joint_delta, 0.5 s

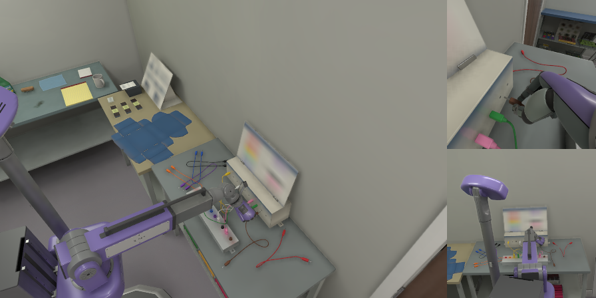R joints -16 80 167 -35 -60 118, 788 122 77, 44 25 -86, 22 -96 -17, 0, tips 18 38 122, 16 60 122, 7 32 69, -8 29 64, -17 31 56. Torso joints 697. Base. Camera 400 -661 1392, 21 68 -70, 95 -32 -3

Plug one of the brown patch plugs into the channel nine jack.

R509500497519536451500t501512496i501490498m500500500r500500499l501500500 B500500500
